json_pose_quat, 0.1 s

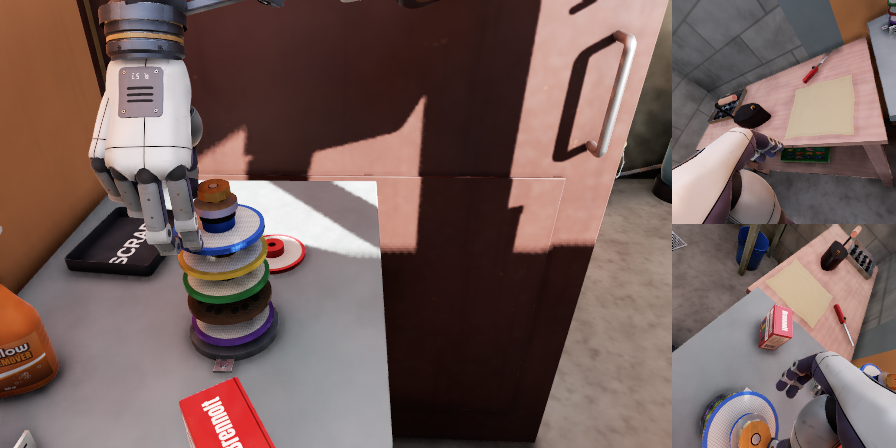R 567 -353 178, -13 -23 -96, 48 83 -27, 51, tips 10 11 124, 24 77 126, 6 77 125, -10 40 66, -21 39 59. L 466 207 216, 0 0 -100, -100 0 0, 96, tips 15 12 123, 21 -106 124, 4 -106 125, -13 -107 122, -28 -104 102. Base. Camera 663 61 410, -45 -73 -52, -85 53 -1
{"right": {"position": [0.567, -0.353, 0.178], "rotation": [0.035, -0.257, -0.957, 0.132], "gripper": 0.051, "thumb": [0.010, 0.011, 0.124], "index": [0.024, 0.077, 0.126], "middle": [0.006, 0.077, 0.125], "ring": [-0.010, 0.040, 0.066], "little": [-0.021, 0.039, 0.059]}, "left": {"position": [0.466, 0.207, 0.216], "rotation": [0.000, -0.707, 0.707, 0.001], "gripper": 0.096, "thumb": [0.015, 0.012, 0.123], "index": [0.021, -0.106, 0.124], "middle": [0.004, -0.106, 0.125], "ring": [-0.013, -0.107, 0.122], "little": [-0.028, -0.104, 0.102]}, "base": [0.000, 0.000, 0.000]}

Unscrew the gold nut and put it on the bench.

{"right": {"position": [0.550, -0.332, 0.179], "rotation": [0.034, -0.257, -0.957, 0.132], "gripper": 0.044, "thumb": [0.013, 0.018, 0.124], "ring": [-0.010, 0.040, 0.065]}, "left": {"position": [0.466, 0.208, 0.216], "rotation": [0.000, -0.707, 0.707, 0.000]}}
